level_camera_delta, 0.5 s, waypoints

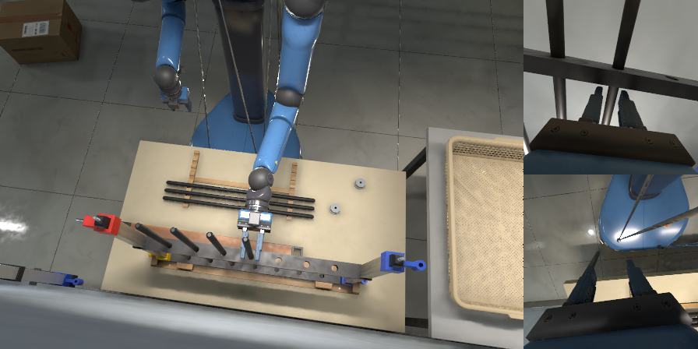R -331 1273 731, 1 100 7, 100 -1 -5, 54. L -49 1057 136, -13 1 -99, 99 0 -13, 30. Base. Camera 2010, -1 94 33, 100 2 0

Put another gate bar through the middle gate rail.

R500500500 L503499520500500500500 B500500500
